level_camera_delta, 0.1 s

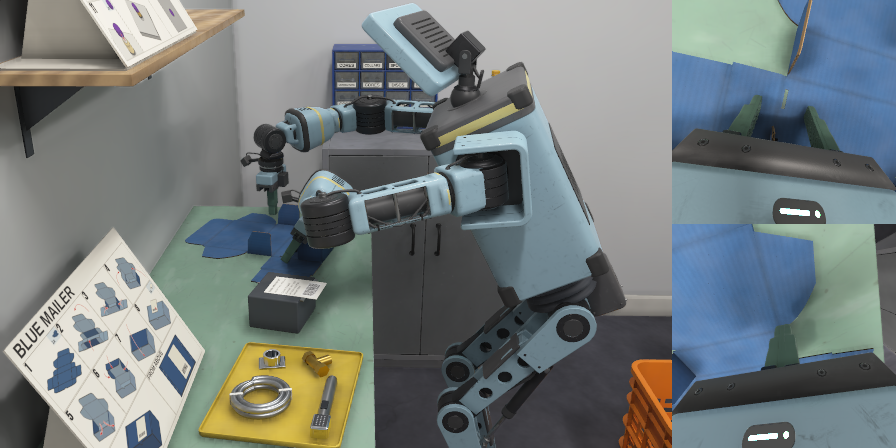R -181 709 1874, 0 100 1, 29 -1 96, 0. L -117 733 1637, -50 85 15, 28 0 96, 60. Base. Camera 751, 0 37 93, 100 0 0

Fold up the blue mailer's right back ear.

R503504500500500500501 L501515501500500500501 B500500500
